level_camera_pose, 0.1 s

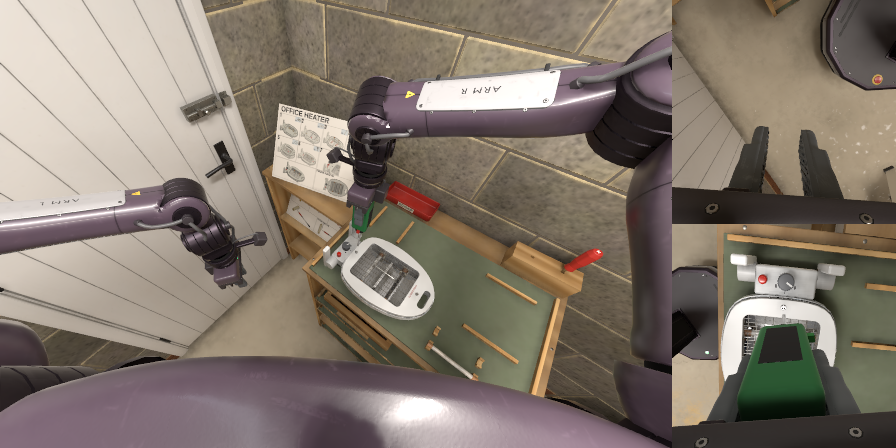R 70 465 366, 0 100 0, 48 0 88, 42. L -248 583 245, 0 100 0, 28 0 -96, 24. Base. Head 5 54. Camera 740, 0 81 58, 100 0 0
R517616341500600500548500588042 L438646311500600500528500404024 B500500500 E500500

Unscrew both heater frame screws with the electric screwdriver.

R517616342500600500548500588031
